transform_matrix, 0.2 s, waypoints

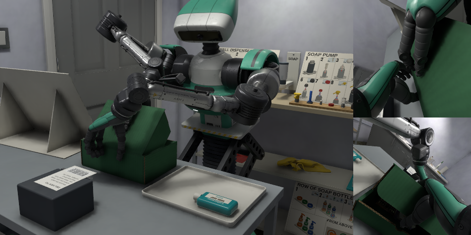R 530 16 118, 29 5 -96, 94 17 29, 96, tips 14 -9 123, 20 102 125, 4 105 125, -13 106 122, -28 103 103. L 636 18 68, 2 0 -100, -14 99 0, 49, tips 16 -14 125, 22 -78 126, 4 -79 125, -12 -79 121, -27 -81 109. Base. Camera 1253 696 408, -78 -57 -25, -59 81 2
right matrix: -0.176 0.941 0.287 0.530 0.984 0.169 0.052 0.016 0.000 0.292 -0.956 0.118; gripper: 0.096; thumb: 0.014 -0.009 0.123; index: 0.020 0.102 0.125; middle: 0.004 0.105 0.125; ring: -0.013 0.106 0.122; little: -0.028 0.103 0.103
left matrix: -0.989 -0.144 0.015 0.636 -0.144 0.990 0.000 0.018 -0.015 -0.002 -1.000 0.068; gripper: 0.049; thumb: 0.016 -0.014 0.125; index: 0.022 -0.078 0.126; middle: 0.004 -0.079 0.125; ring: -0.012 -0.079 0.121; little: -0.027 -0.081 0.109
base: 0.000 0.000 0.000

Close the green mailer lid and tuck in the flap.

right matrix: -0.176 0.960 0.216 0.537 0.984 0.171 0.044 0.016 0.005 0.220 -0.975 0.113; gripper: 0.081; thumb: 0.013 -0.006 0.123; index: 0.020 0.090 0.128; ring: -0.013 0.105 0.121
left matrix: -0.990 -0.141 0.015 0.634 -0.141 0.990 -0.001 0.018 -0.015 -0.003 -1.000 0.067; gripper: 0.048; thumb: 0.019 -0.015 0.125; index: 0.023 -0.077 0.126; ring: -0.013 -0.079 0.121; little: -0.027 -0.082 0.109
